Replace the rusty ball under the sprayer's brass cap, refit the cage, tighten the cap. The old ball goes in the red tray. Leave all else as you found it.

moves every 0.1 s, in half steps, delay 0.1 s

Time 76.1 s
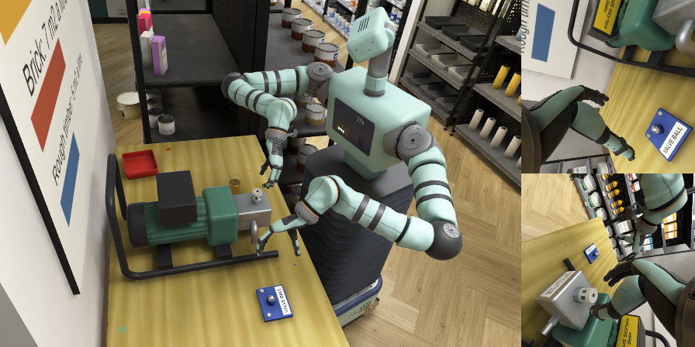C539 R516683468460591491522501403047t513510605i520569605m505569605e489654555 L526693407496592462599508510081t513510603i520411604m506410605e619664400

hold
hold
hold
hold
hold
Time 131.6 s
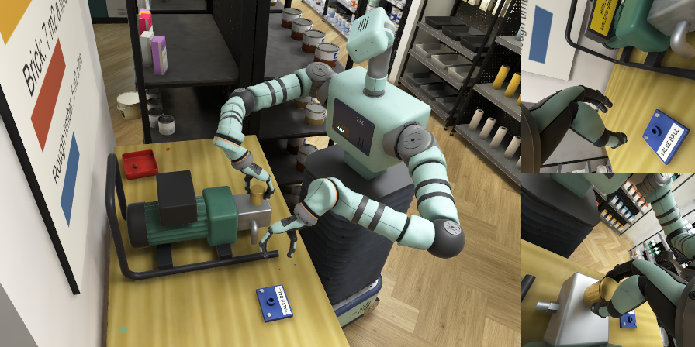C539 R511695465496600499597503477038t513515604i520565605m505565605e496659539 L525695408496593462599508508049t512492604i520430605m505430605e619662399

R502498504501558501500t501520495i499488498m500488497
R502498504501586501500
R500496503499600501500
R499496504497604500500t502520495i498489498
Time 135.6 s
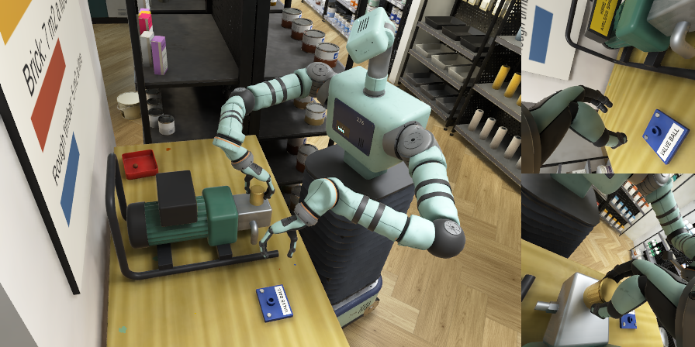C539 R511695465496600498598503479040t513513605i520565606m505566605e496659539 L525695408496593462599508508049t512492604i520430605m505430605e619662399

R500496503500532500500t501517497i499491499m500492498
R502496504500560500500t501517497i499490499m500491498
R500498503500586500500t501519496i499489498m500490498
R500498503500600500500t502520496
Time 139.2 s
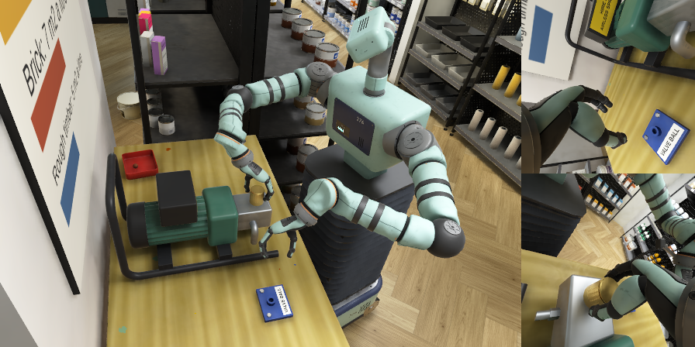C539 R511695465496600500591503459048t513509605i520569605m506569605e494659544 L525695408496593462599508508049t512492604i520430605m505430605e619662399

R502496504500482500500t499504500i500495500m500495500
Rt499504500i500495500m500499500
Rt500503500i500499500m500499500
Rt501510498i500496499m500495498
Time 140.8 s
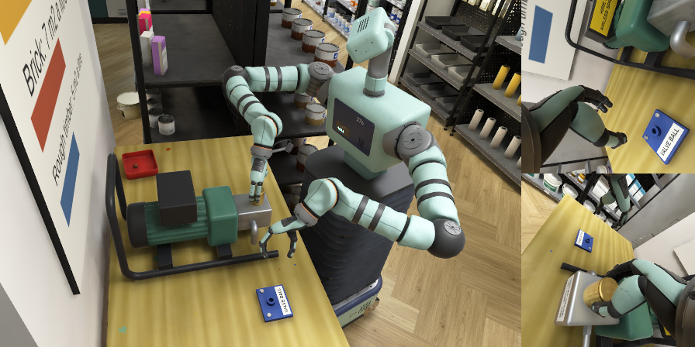C539 R511695465500600505464504407037t513515604i521564605m506564605e489647555 L525695408496593462599508508049t512492604i520430605m505430605e619662399

R499498504500606500500
R499498504501606501500
R500496503501592501500
R500496503501572501500
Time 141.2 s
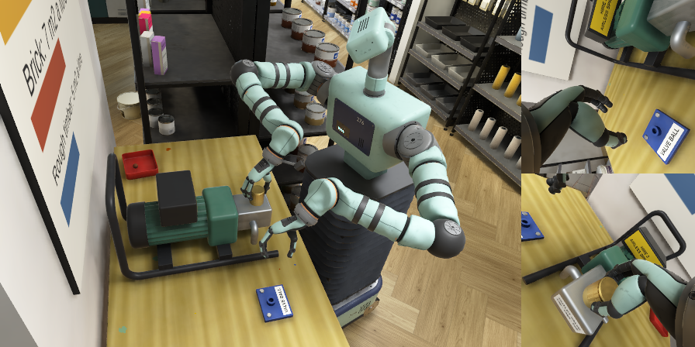C539 R511695465503600504408504460037t514515604i521564605m506564605e497634540 L525695408496593462599508508049t512492604i520430605m505430605e619662399

R499496504500546500500t501510499i499494500m500494499
Rt501500500i500501500m500500501
Rt500499500m500501500
R502498504500500500500i500502500m500502500
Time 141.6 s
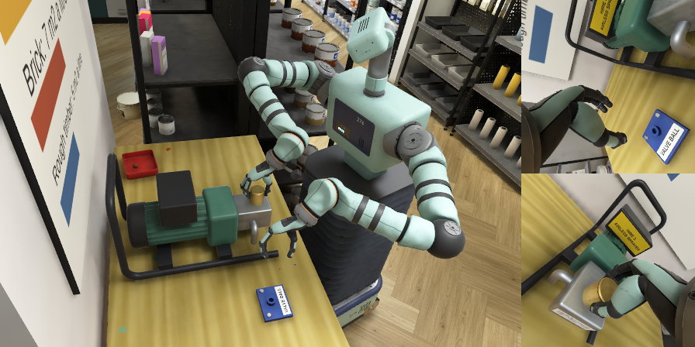C539 R511695465504600503401504487040t514513605i521565605m506565606e503628532 L525695408496593462599508508049t512492604i520430605m505430605e619662399

R502498504500488500500t500499500i500502500m500502500
R500496503499468501500t500498500i500503500m500503500
R502498504500442500500t499495500i500505500m500505500
R503498503500414500500t499496500i499503500m500503500
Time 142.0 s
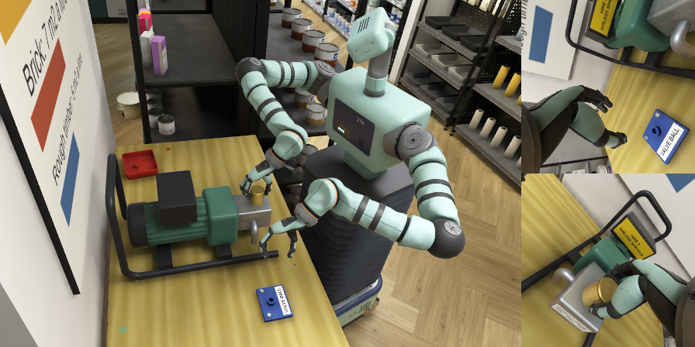C539 R511695465503600503405504470044t514511605i521568605m506568606e501630535 L525695408496593462599508508049t512492604i520430605m505430605e619662399

R500498503500400500500t499498500i499502500
R500496503499396499500
R502496504499396499500t499500500
R500498503500396500500
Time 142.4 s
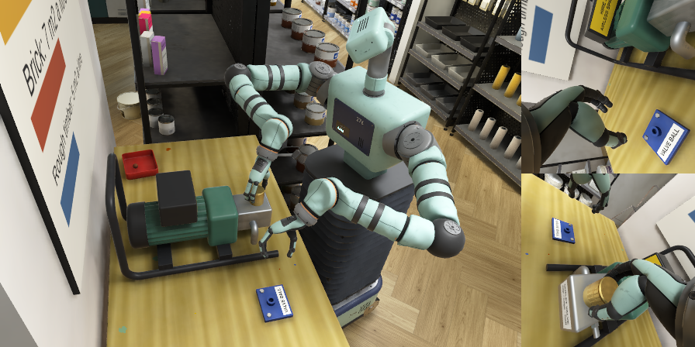C539 R511695465500600505451505413050t513508605i520570605m506570606e492642549 L525695408496593462599508508049t512492604i520430605m505430605e619662399

R501498501499394499500
R501498501499394499500
R500496500499396499500
R501496501499396499500
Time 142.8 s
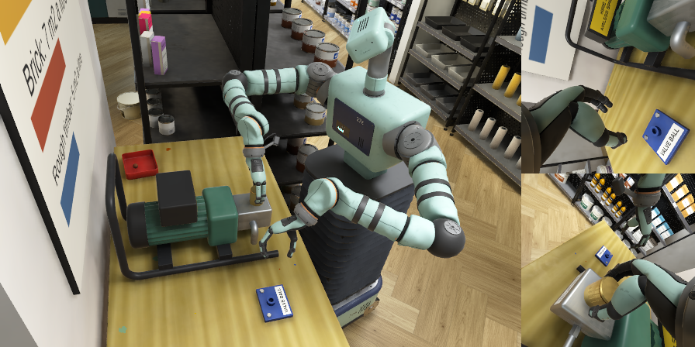C539 R511695465496600504528505404050t513508605i520570605m506570606e489652557 L525695408496593462599508508049t512492604i520430605m505430605e619662399

R502498504499396499500
R501498501500396500500
R503496500500406500500t500505500i500495500m499495500
R503496503500428500500
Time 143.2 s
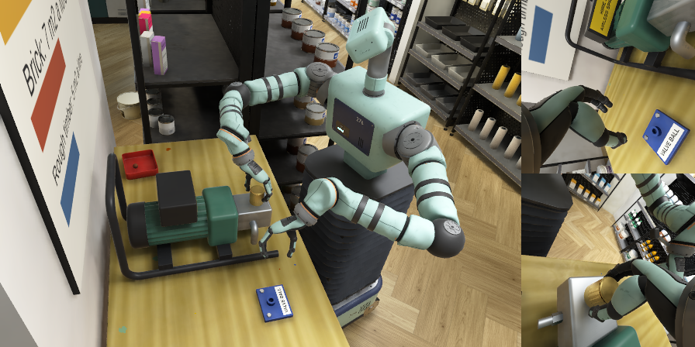C539 R511695465496600500588504452049t513508605i520570605m506570606e492658548 L525695408496593462599508508049t512492604i520430605m505430605e619662399

R503496503499454501500t500505500i500495500m500495500
Rt500504500i500495500m500499500
R500496506500496500500t500501500i500495500
Rt500504499i500498499m500497499
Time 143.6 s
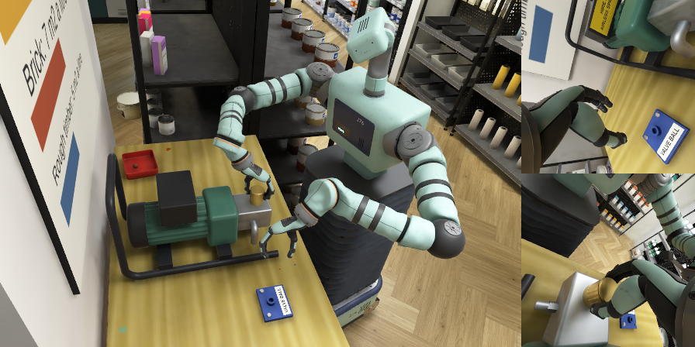C539 R511695465496600498598503479040t513513605i520565606m505565606e496658540 L525695408496593462599508508049t512492604i520430605m505430605e619662399

Rt501511498i499495499m500493498
R500498503501514501500t502519496i499491498m500489497
R502496504501536501500t502519496i499490498m500489497
R500496506499560501500t502520496i499489498m500488497
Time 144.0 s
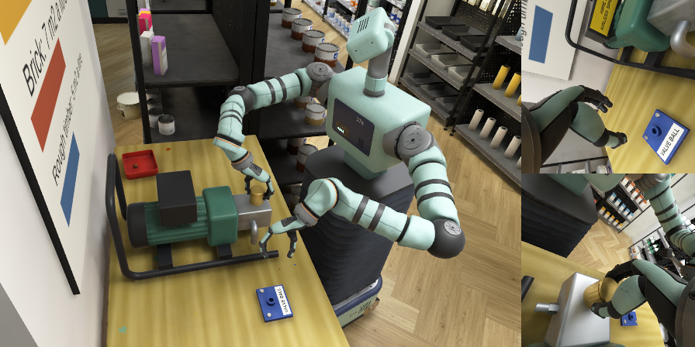C539 R511695465496600500596504472037t513515604i520564605m505564605e495658540 L525695408496593462599508508049t512492604i520430605m505430605e619662399

R499496504499580501500
R499496504500592500500
R500498503499596499500
R500498503497596500500
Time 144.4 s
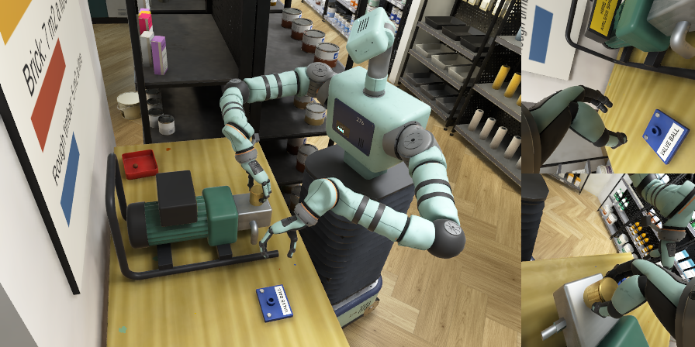C539 R511695465495600502569505427037t512515604i521564605m505564605e491657551 L525695408496593462599508508049t512492604i520430605m505430605e619662399

R499496504499596499500
R500496503500596500500e499462504
R502498504500596500500
R502498504499596501500
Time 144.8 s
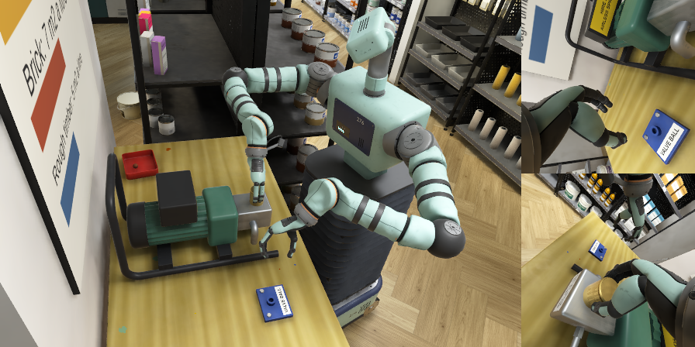C539 R511695465498600505494505400037t513515604i521564605m505564605e489649557 L525695408496593462599508508049t512492604i520430605m505430605e619662399

R502496504499596501500
R499496504499590501500
R500496503500580500500
R502496504500572500500
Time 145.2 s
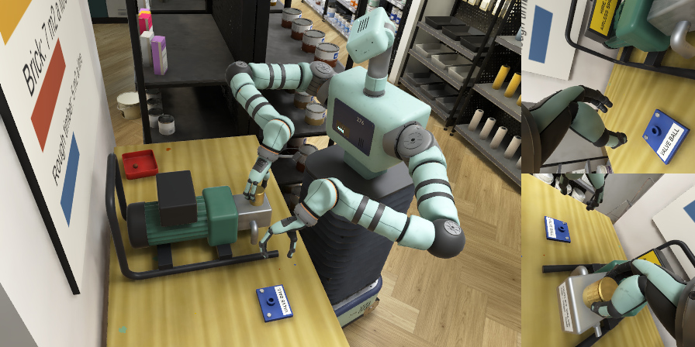C539 R511695465501600504431504428037t514515604i521564605m505564605e492640548 L525695408496593462599508508049t512492604i520430605m505430605e619662399

R500496506499562501500
R500496503500554500500
R500496503500546500500
R500496506500540500500
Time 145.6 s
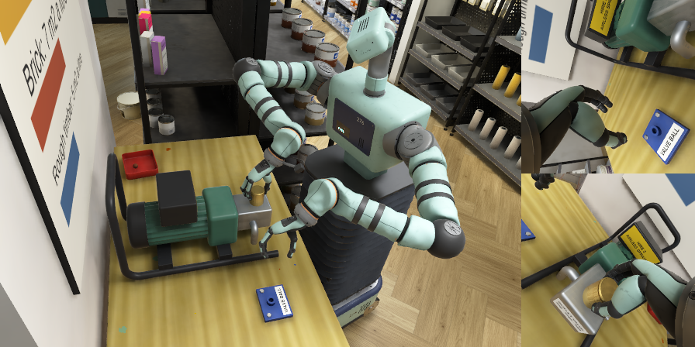C539 R511695465503600503408504461037t512515604i521564605m505564605e499632538 L525695408496593462599508508049t512492604i520430605m505430605e619662399

R500496506500536500500
R500496506501526501500
Rt505520495
hold
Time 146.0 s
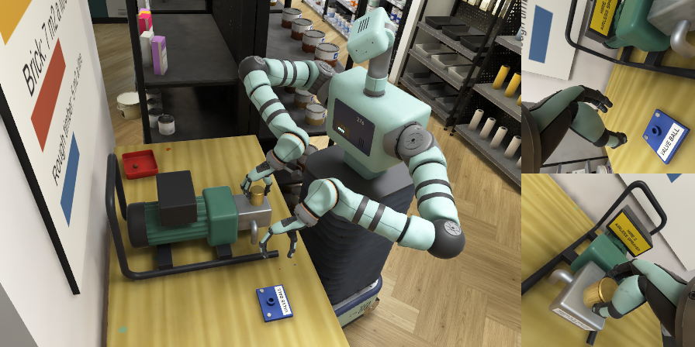C539 R511695465503600503401504487037t511515604i521564605m506564605e503627532 L525695408496593462599508508049t512492604i520430605m505430605e619662399

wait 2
R502496504
hold
Rt507520496
Rt504513498i498494499m499493498
Rt501502500i500499500m500499500
Rt500499500i500501500m500501500
Rt500499500i500502500m500501500
R500498506499496499500t500498500i500502500m500502500
R500498503499482499500t500498500i500502500m500502500
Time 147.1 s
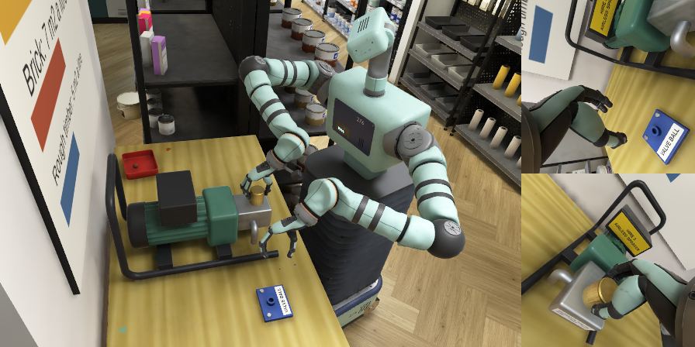C539 R511695465503600503401504487041t511513604i522565605m506566606e504627532 L525695408496593462599508508049t512492604i520430605m505430605e619662399

R500498503500464500500t501495500i499505500m500505500
R500496503500448500500t501496500m500504500
R500496503500442500500t501506500i498495500m499494500
R502498504499452501500t501506500i499495500m499494500
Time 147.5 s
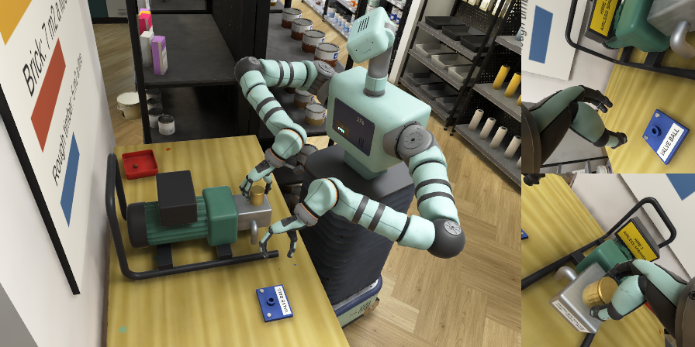C539 R511695465503600504407504462049t512509604i521570605m506570606e499631537 L525695408496593462599508508049t512492604i520430605m505430605e619662399

R503498503497466500500i499495500m500494500
Rt500499500i499500500
R501496501500502500500t500508499i500495500m500496499
R501496501500518500500t500519496i499490498m500491497
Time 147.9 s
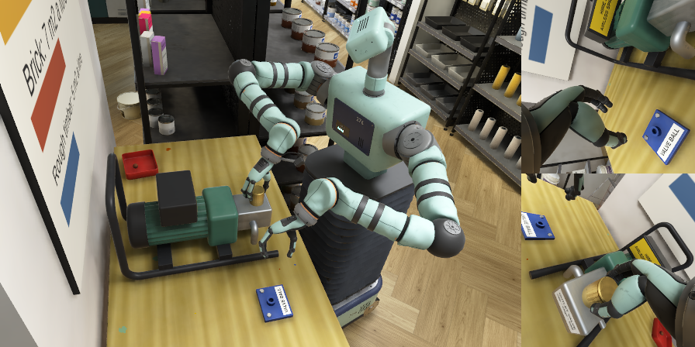C539 R511695465501600504420503440040t513513605i520566605m505564606e495636543 L525695408496593462599508508049t512492604i520430605m505430605e619662399

R503498503500530500500t501528492i499486497m500487495
R503498503500534500500t502527493
R500496503500536500500t504527493i499486498m499486496
R500496503500536500500t507526493
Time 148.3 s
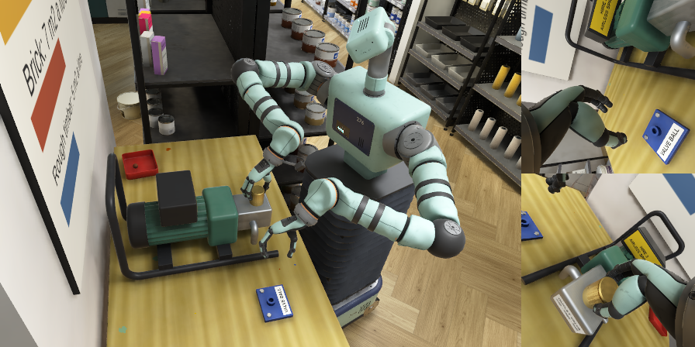C539 R511696465502600503410503456036t509515604i520564605m506564605e498632539 L525695408496593462599508508049t512492604i520430605m505430605e619662399

R502496504500532500500t509527493m499485496
R500496506500526500500t512527492
R500496506500520500500t514527493i497488497m498484495
Rt516527492
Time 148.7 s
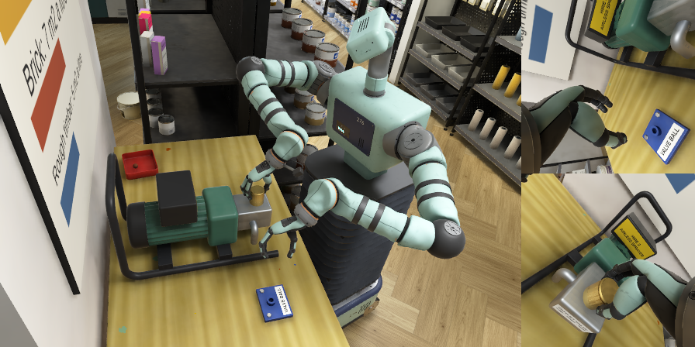C539 R511695464503600503403503477035t504516604i522562605m507564605e502628534 L525695408496593462599508508049t512492604i520430605m505430605e619662399

hold
Rt518527492i496488497
hold
Rt512517497i497492498m499490497
Rt502503500i499499500m500498500
Rt500499500i500501500m500501500
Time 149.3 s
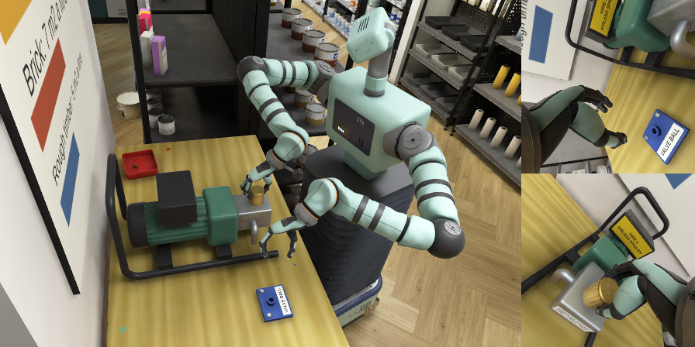C539 R511695465503600503402503480035t504516603i523563605m505564605e503628533 L525695408496593462599508508049t512492604i520430605m505430605e619662399

Rt500499500i500501500m500502500
Rt501498500i500502500m500502500
Rt501498500i500502500m500502500
R500494503t504492500i499507500m500506500
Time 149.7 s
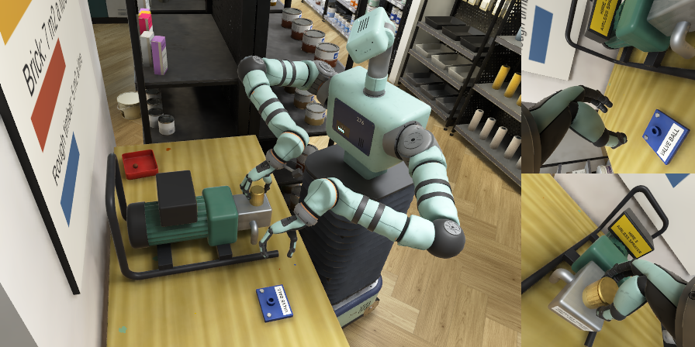C539 R511695465503600503402503481040t503514603i523565605m506566606e503628533 L525695408496593462599508508049t512492604i520430605m505430605e619662399

R500488503t506488501i498512500m500511500
R500476503t506489501m500511500
R502462504t505493501i498506500m500506500
R502452504
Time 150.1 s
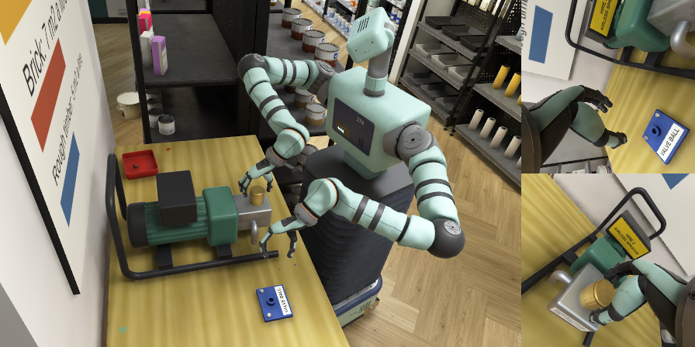C539 R511693465503600503402503482060t509503604i521576605m506576606e503626533 L525695408496593462599508508049t512492604i520430605m505430605e619662399

R502446504499496501500t502500500e502476513
R503444508496492507500e499480516
R505448513494486513500t501500500
R505454518492480517500t501500500
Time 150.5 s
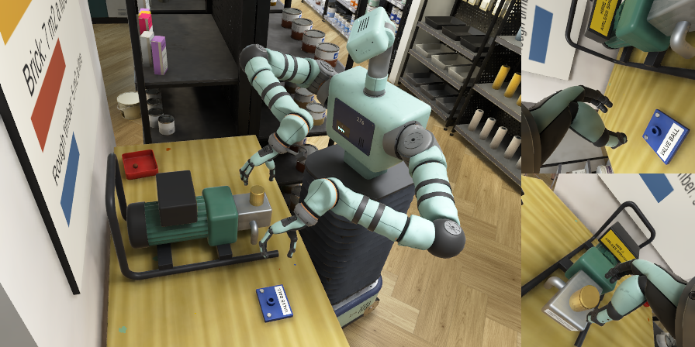C539 R512681466499600501403499477064t512501605i520578605m506578606e504620536 L525695408496593462599508508049t512492604i520430605m505430605e619662399

R507456520492476520500
R507462520492476520500
R508464518492476520500
R506470517492480517500
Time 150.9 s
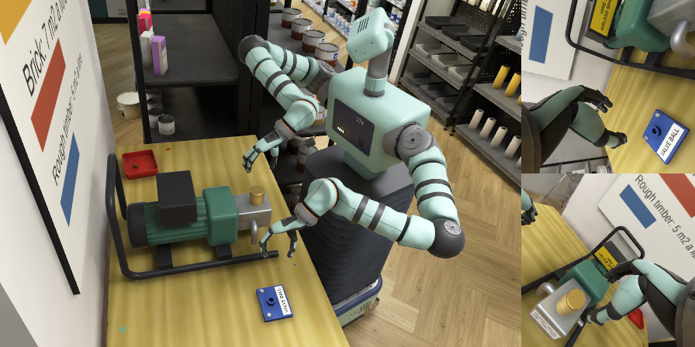C539 R512672469485599493410483461064t512501605i520578605m506578606e502615543 L525695408496593462599508508049t512492604i520430605m505430605e619662399

R503480511495488512500
R502488507497492506500
hold
hold
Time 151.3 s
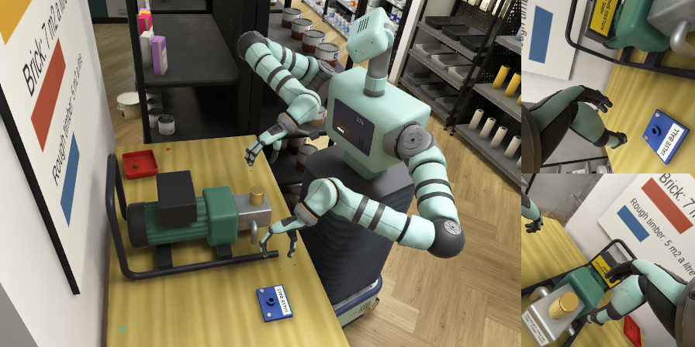C539 R513668471478597488415475453064t513501605i520578605m506578606e501614547 L525695408496593462599508508049t512492604i520430605m505430605e619662399

hold
R502496504
hold
hold
hold
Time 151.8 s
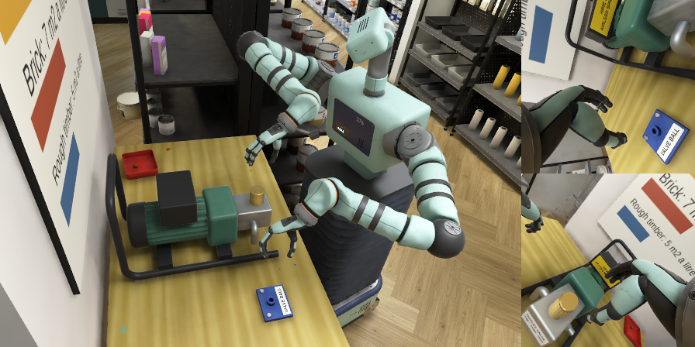C539 R513668471478597488415475453064t513501605i520578605m506578606e501614547 L525695408496593462599508508049t512492604i520430605m505430605e619662399

hold
hold
hold
hold
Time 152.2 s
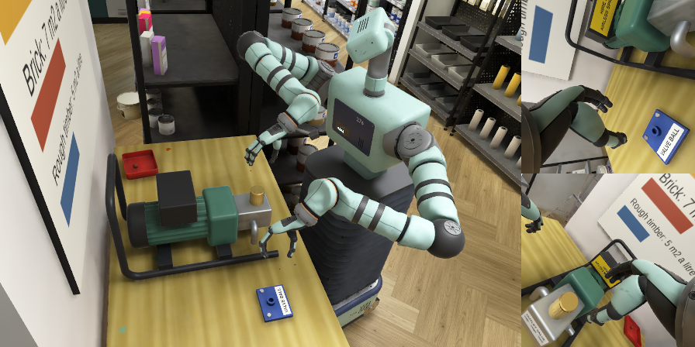C539 R513668471478597488415475453064t513501605i520578605m506578606e501614547 L525695408496593462599508508049t512492604i520430605m505430605e619662399

hold
hold
hold
hold
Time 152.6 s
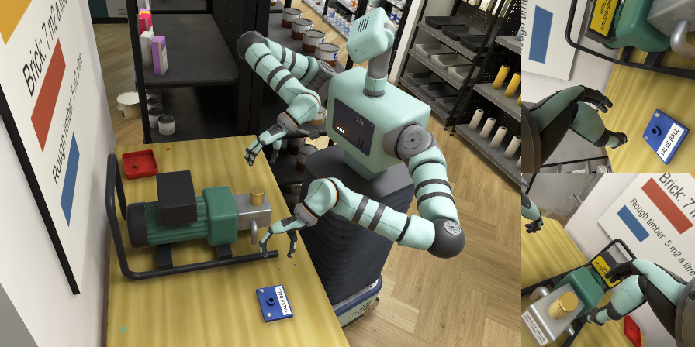C539 R513668471478597488415475453064t513501605i520578605m506578606e501614547 L525695408496593462599508508049t512492604i520430605m505430605e619662399

done
